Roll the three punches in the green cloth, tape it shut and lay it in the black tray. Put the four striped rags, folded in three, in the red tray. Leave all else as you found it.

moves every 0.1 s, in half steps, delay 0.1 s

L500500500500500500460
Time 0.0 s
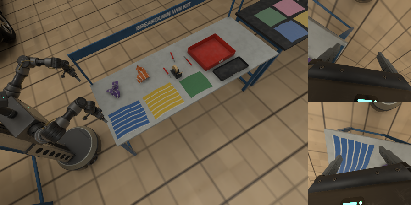C563 R363801373500600500420500560110e333714319 L274816490500600500420500560110e213737479

L493498500502508499460
L481496500503524498460
L474494500503534498460
L473494498503536498460
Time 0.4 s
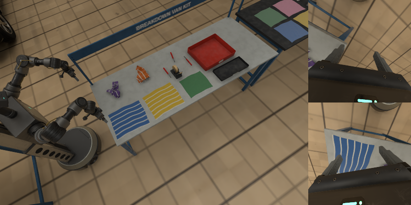C563 R364801373500600500420500560110e334714319 L272816490501600502427500568080e211736480

L474494500503536498471
L474494500503536498500
L474494500506536498500
L474494500506534498500
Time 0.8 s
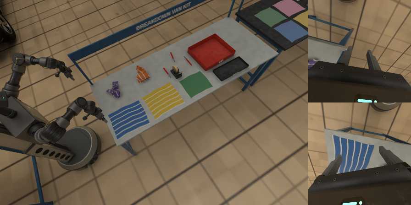C563 R363801373500600500420500560110e334714319 L266815490503600504447498585044e204733483

L474494500504534500500e472480504
L477494501504536500500
L477494501506536498500
L476496499507534500500
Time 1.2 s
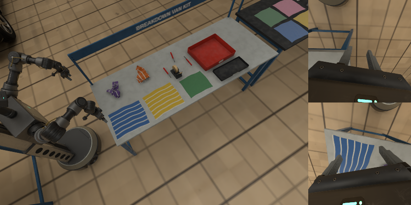C563 R363801373500600500420500560110e334714319 L261814490505600507471495596044e198729484

L476494499506536501500
L477494501506536501500
L477496501506536501500
L478496500507534500500
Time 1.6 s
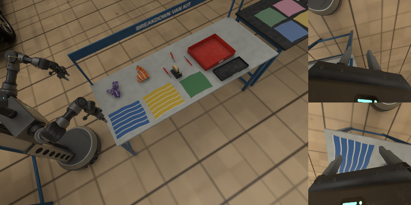C563 R363801373500600500420500560110e334714319 L256813490507599510497490599044e192727485

L480494499507534500500e476484496
L479494501507534500500
L478494500507536503500
L478496500507536503500
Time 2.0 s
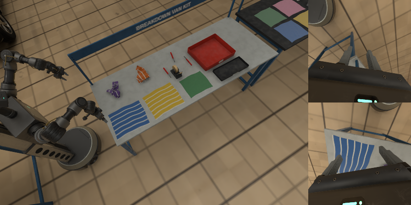C563 R363801373500600500420500560110e333714319 L252812490510599513522485596044e187724485

L481496500508534502500
L481496500508534502500
L481496500507534503500
L481494500507534503500
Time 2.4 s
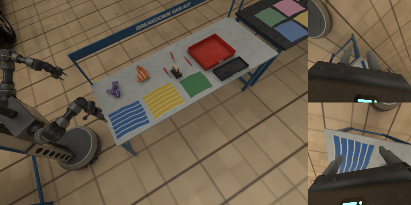C563 R363801373500600500420500560110e333714319 L248811490512598516546481587044e182722486

L481494500509534503500e481486496
L481496500509536503500e481486493
L484496501509536503500
L484496501509534503500
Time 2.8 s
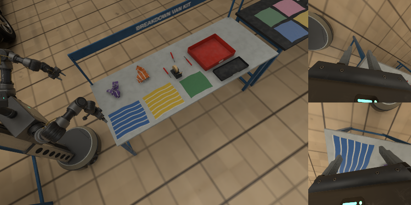C563 R363801373500600500420500560110e333714319 L244810490514597518567477571044e178720485

L484496501509534503500
L484496501509534503500
L486496500509534506500
L486496500509534506500
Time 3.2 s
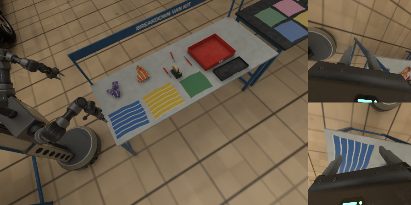C563 R363801373500600500420500560110e333714319 L241809490516596521583475550044e173719485

L486496500510534505500
L486496500510534505500e483490496
L486498500510534505500e485490495
L488498500510534505500
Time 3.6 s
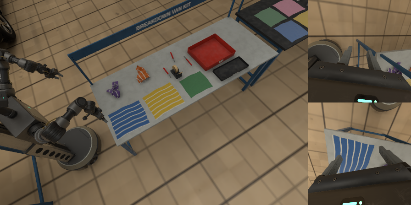C563 R363801373500600500420500560110e333714319 L238808490518595524593476526044e170718484

L488496500510534505500
L488496500512534507500
L488498500512532507500
L489498502512532507500
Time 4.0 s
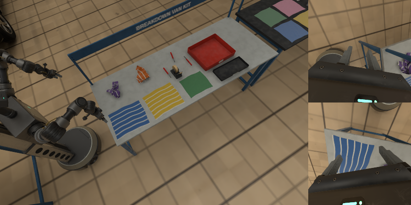C563 R363801373500600500420500560110e334714319 L235808490520594527598479500044e167717484

L491496501512532507500
L491496501512532507500
L493498500512534507500e490494495
L493498500512534507500
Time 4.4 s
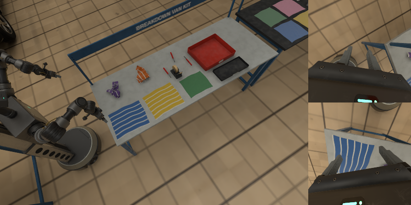C563 R363801373500600500420500560110e334714319 L233807490522593530596485475044e165716484

L494498502513532509500
L494498502513532509500
L496498500513534509500
L497498499513532509500
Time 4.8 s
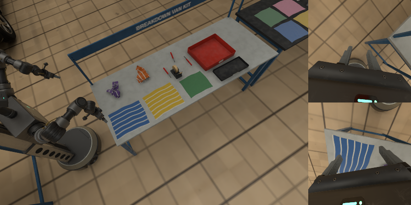C563 R363801373500600500420500560110e333714319 L232807490524591532587494452044e163716483

L498498501509524506500
L500500500
hold
hold
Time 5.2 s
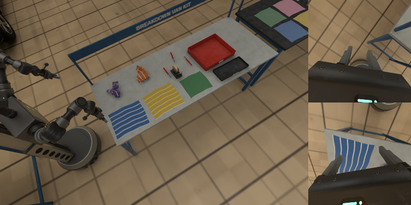C563 R363801373500600500420500560110e333714319 L232807490526591534580500440044e162716484

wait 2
R501498497
R500498493503498501500
R501496487503496501500
R501496483506496501500
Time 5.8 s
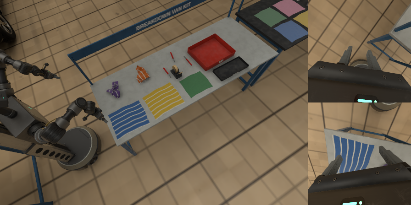C563 R363801372500600501419499559110e333714318 L232807490526591533580499440044e162716484

R500496478506494501500
R503496475508492502500
R500496471509490503500e492508455
R499500469511490502500e492512451
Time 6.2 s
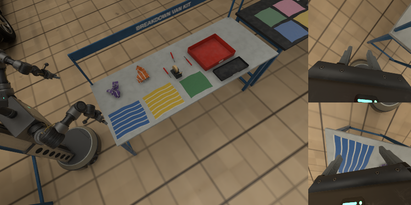C563 R364800368498600506417495555110e333716311 L232807490526591533580499440044e162716484

R497502469513488501500e491518446
R494504468514486503500e493526441
R492506469517482504500e493530438
R489510472518480505500
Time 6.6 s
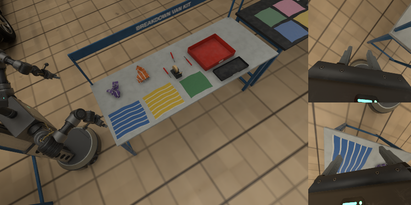C563 R363801361495599515412489546110e331720299 L232807490526591533580499440044e162716484

R485514476519476504500 L500500500501500502500
R481518481521474503500
R479522490524472504500
R473524498525468503500
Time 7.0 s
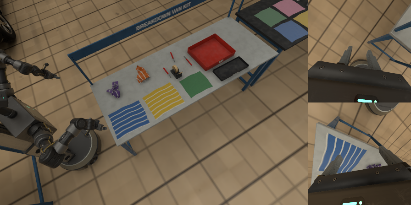C563 R360804356489595529406480527110e330729286 L232807490525591534580500440044e163716483

R469526508529464500500
R466526517531460499500e509578459
R461524528532456498500e515584469
R457522537533456496500e518582479
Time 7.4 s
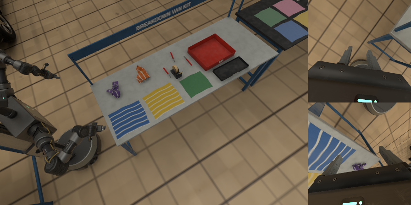C563 R353809359478587544403477496110e331744276 L232807490525591534580500440044e163716483

R452518548536452493500e521582491
R448514555537450491500e525584503
R446512561536450489500e531582518
R446512568535450487500e536574534
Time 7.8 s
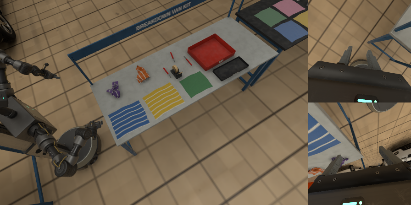C563 R343813369465576555410489458110e336761273 L232807490525591534580500440044e163716483

R446512575534450486500e542566547
R445512581530452483500
R444514583527454480500e547552572
R445512585524456478500e549540583
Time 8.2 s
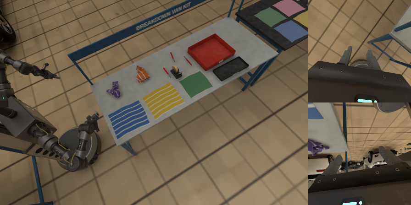C563 R331815385452567556431511429110e345776283 L232807490525591534580500440044e163716483

R443510585521456474500e548522593
R441506586519454471500e546500604
R441504578517456468500e538484604
R446502571515458464500e531472604
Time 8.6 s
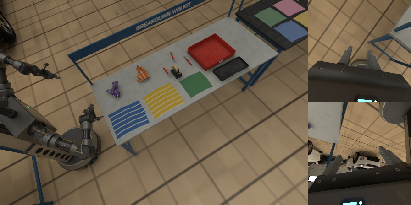C563 R319818402447569550461533414110e354781302 L232807490525591534580500440044e163715483

R451500560513458461500e524462604
R460500552510460460500e513444598
R465498546509460459500e506434594
R473498539508462457500e499428584
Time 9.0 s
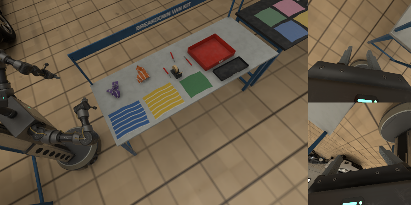C563 R310818414454579541500547411110e359773324 L232807490525591534580500440044e163715483

R480496532508464454500e489422579
R493494526506468453500e480416572
R501492521504470455500e475414561
R508490516502472456500e470416553
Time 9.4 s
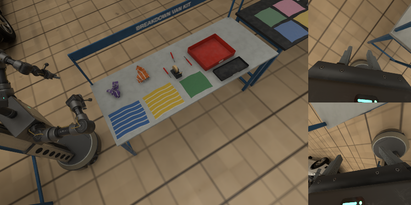C563 R307817421472589536538545419110e357757341 L232807490525591534580500440044e163716483

R515488512501474457500e465418546
R521486510500478460500e463422538
R524484508501480461500e460426530
R525482505499482462500e460432526
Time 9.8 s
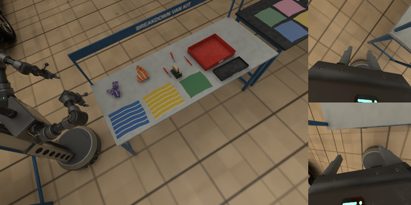C563 R310815424494594534563530428110e350740350 L232807490525591534580500440044e163715483

R527480504499486465500e459438522
R525478503499488469500e461444518
R524478501499490472500e465450513
R523480499498490475500e469460511
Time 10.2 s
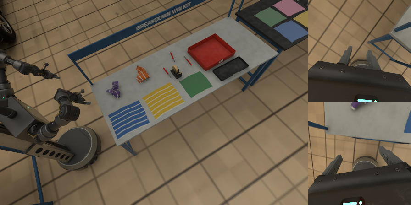C563 R315810425513593534576513436110e342726355 L232807490525591534580500440044e163715483

R521484499499492479500e473468506
R516486499497496485500e479474504
R512490500498498489500e483480504
R507494500e491488501
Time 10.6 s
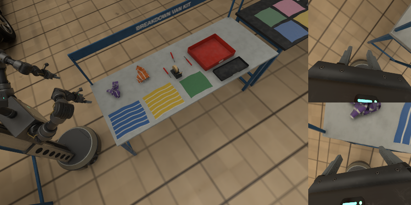C563 R319807424524591534580501440110e336719356 L232807490525591534580500440044e163716483

R503498501501498497500
hold
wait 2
B500500499
B500500496
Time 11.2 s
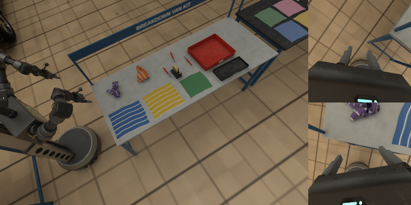C563 R320807425525591534580500440110e335718356 L232807490525591534580500440044e163715483

B500500491
B500500484
B500500478
R501500497 B500500473
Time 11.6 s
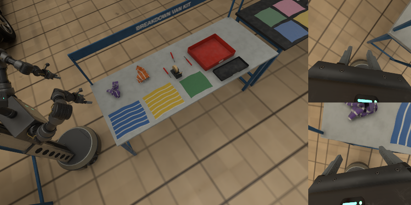C563 R321807422526591533579500438110e335718353 L235807490526591533579500438044e166715484

B500500467
B500500462
R502498499500502500500 L502500499 B500500456
B500500452
